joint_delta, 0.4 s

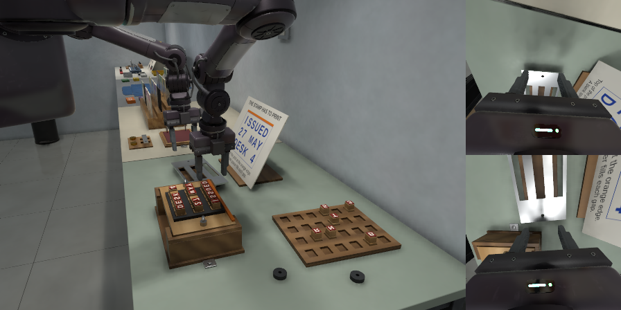R joints 89 14 -116 86 -56 0 91, 482 -4 828, 4 13 -99, 95 -32 0, 60. L joints 86 34 -112 69 -64 13 18, 559 228 830, -4 -13 -99, 95 -32 0, 60. Torso joints 750. Base. Camera -52 -665 1203, 63 69 -36, 73 -68 -1

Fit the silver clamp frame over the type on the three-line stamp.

R477492489477517492482500 L476489497479519496493500 B500500500
